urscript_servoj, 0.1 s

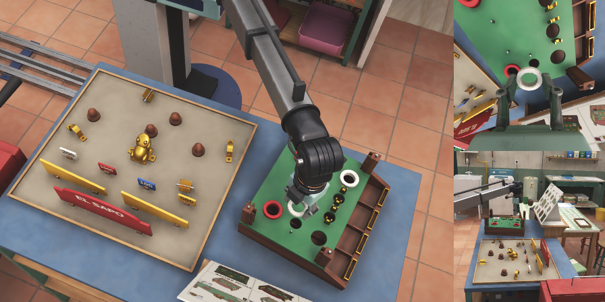R joints 53 98 229 229 0 -99 -116, 595 -726 165, 0 0 -100, 89 -46 0, 47. Torso joints 628. Base. Camera 562 -1203 1147, -16 48 -86, 93 37 4
servoj([0.9267, 1.7182, 0.229, 0.229, -0.0007, -1.7205, -2.0163])
rq_move(129)
set_torso([0.628])
set_base([0.000, 0.000, 0.0000])

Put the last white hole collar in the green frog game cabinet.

servoj([0.8892, 1.6853, 0.252, 0.252, -0.0006, -1.6883, -2.0310])
rq_move(158)
